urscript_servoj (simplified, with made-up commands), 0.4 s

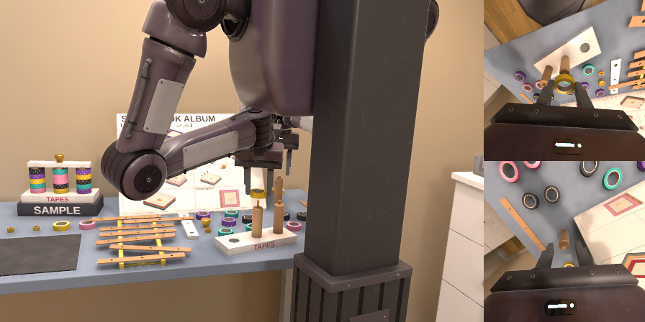R joints 17 -1 0 86 -5 -102 37, 535 -213 117, 0 -1 -100, 52 85 0, 42. L joints 6 21 -70 123 38 -94 2, 294 -25 143, 22 -14 -97, 53 85 0, 41. Torso joints 831. Base. Camera -691 471 472, 89 -40 -23, -41 -91 4
right: servoj([0.2902, -0.0139, -0.0078, 1.4993, -0.0829, -1.7850, 0.6432])
right: rq_move(158)
left: servoj([0.1041, 0.3597, -1.2240, 2.1433, 0.6694, -1.6485, 0.0405])
left: rq_move(161)
set_torso([0.831])
set_base([0.000, 0.000, 0.0000])

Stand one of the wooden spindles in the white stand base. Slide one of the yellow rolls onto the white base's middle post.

right: servoj([0.3050, -0.0122, -0.0011, 1.4766, -0.0838, -1.7787, 0.6374])
left: servoj([0.1031, 0.3596, -1.2251, 2.1421, 0.6695, -1.6464, 0.0408])
left: rq_move(172)
set_base([0.000, 0.000, -0.0001])
